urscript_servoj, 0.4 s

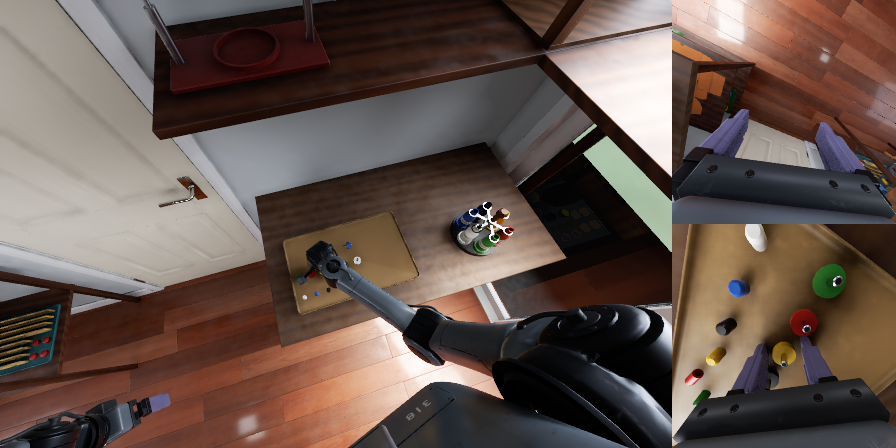R joints 5 -5 -19 70 11 -76 74, 427 -106 18, 0 0 -100, 91 41 0, 46. L joints 11 85 -35 119 -71 -16 119, 301 438 252, 0 0 -100, 0 100 0, 94. Torso joints 772. Base. Head -31 66. Camera 211 -31 943, 35 -22 -91, -52 -85 0
servoj([0.0907, -0.0791, -0.3318, 1.2227, 0.1983, -1.3258, 1.2972]) # right
rq_move(130) # right
servoj([0.1903, 1.4777, -0.6092, 2.0841, -1.2450, -0.2820, 2.0739]) # left
rq_move(0) # left
set_torso([0.772])
set_base([0.000, 0.000, 0.0000])
set_head([-0.5483, 1.1442])

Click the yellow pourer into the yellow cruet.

servoj([0.0896, -0.0789, -0.3319, 1.2240, 0.1989, -1.3260, 1.2966]) # right
rq_move(233) # right
set_base([0.000, 0.000, -0.0001])
set_head([-0.5460, 1.1442])
